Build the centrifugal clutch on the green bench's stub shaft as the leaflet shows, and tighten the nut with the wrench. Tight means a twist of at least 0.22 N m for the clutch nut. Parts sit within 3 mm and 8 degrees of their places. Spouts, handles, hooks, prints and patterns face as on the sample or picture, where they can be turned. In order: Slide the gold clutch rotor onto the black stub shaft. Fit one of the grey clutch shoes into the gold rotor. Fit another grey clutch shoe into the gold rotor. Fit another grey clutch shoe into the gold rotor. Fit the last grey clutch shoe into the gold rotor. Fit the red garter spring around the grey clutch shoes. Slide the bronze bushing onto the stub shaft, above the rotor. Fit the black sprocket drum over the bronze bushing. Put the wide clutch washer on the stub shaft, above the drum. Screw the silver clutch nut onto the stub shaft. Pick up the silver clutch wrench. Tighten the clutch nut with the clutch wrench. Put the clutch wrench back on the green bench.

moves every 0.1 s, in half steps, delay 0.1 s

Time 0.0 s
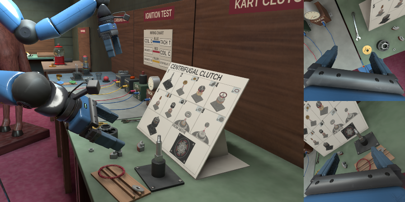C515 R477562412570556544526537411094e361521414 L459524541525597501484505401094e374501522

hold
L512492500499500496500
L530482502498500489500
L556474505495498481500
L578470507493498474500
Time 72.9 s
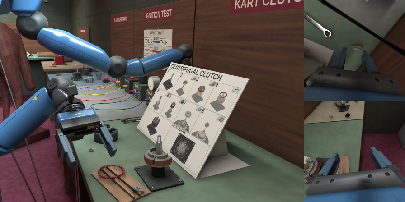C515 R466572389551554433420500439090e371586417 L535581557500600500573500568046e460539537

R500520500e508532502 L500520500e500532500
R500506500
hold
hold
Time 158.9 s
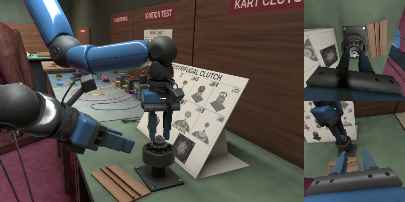C515 R484558386572548550557500418044e363526371 L504569418499600501403499478028e433514454

hold
L500498500500502500485
hold
hold
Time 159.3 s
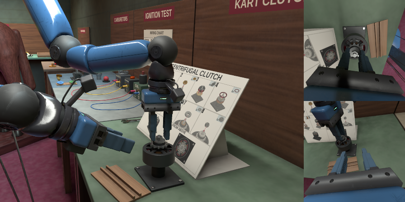C515 R484558386572548550557500418044e363526371 L504569418499600501402499478028e433514454

hold
hold
L500500500
L500500500500524500500
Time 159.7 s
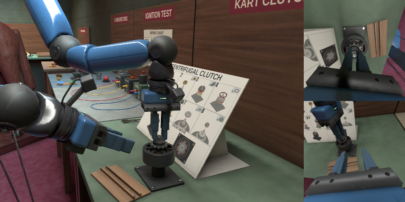C515 R484558386572548550557500418044e363526371 L504569418499600501402499478016e433514454

L500500500500566500496
L500500500498596501500
L500500500498604501500
L500500500498606501500
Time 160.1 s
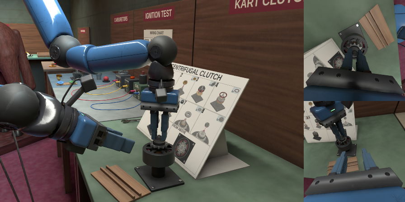C515 R484558386572548550557500418044e363526371 L504569418499600501408499540016e433514454

L500500500498606501500
L500500500498606501500
L500500500498606501500
L500500500499606503500
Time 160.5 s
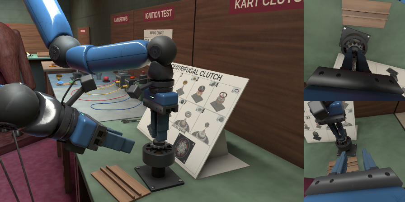C515 R484558386572548550557500418044e363526371 L504569418500600501466499594016e433514454

L500500500499606503500
L500500500498606501500
L500500500498604501500
L500500500498606501500
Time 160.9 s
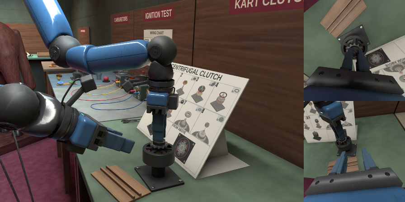C515 R484558386572548550557500418044e363526371 L504569418500600501543499590016e433514454

L500500500498606501500
L500500500499606503500
L500500500499606503500
L500500500498606501500
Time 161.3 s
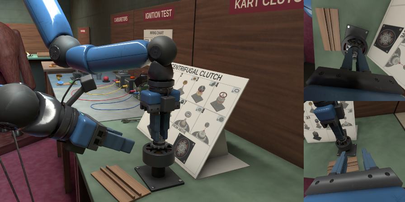C515 R484558386572548550557500418044e363526371 L504569418499600501595500531016e433514454

L500500500498606501500
L500500500498606501500
L500500500498606501500
L500500500499606503500
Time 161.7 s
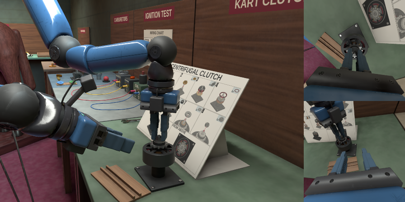C515 R484558386572548550557500418044e363526371 L504569418500600501588501453016e433514454

L500500500499606503500
L500500500498606501500
L500500500500606500500
L500500500500606500500
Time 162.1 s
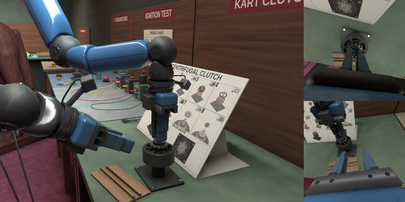C515 R484558386572548550557500418044e363526371 L504569418499600501527501404016e433514454

L500500500498606501500
L500500500498582501500
L500500500498540501500
hold
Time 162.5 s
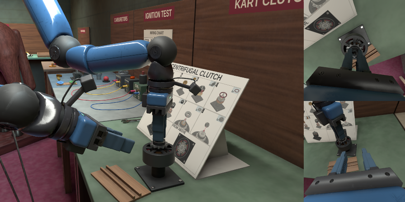C515 R484558386572548550557500418044e363526371 L504569418500600501470501405016e433514454

hold
L500500500500500500512
hold
hold
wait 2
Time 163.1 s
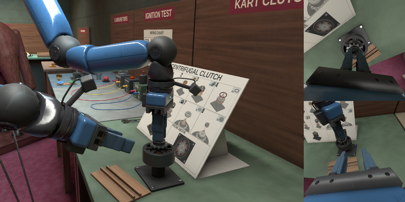C515 R484558386572548550557500418044e363526371 L504569418500600501470501405028e433514454

hold
L500500500500492500500
L500500500500454500500
L500498500500412500500
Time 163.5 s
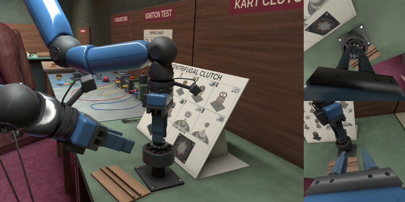C515 R484558386572548550557500418044e363526371 L504569418499600501485501401028e433514454

L500498500502394499500
L500500500502390499500
L498500501500390500500
L498500501500390500500
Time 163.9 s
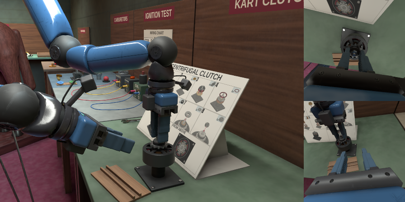C515 R484558386572548550557500418044e363526371 L504569418499600501562501421028e433514454

L500500500502390499500
L500498500502390499500
L500498500502388499500
L500500500502390499500
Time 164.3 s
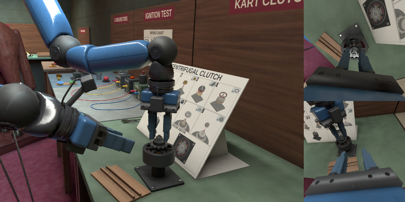C515 R484558386572548550557500418044e363526371 L504569418499600501600501494028e433514454

L499500498502390499500
L500500500499390498500
L500500500499390498500
L498498501502390499500
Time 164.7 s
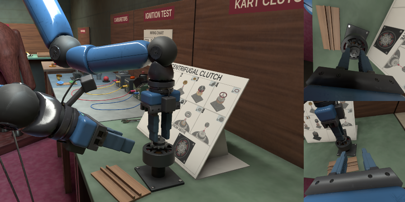C515 R484558386572548550557500418044e363526371 L504569418500600501572500570028e433514454

L498498501502390499500
L500500500500390500500
L500500500500390500500
L500498500502390499500
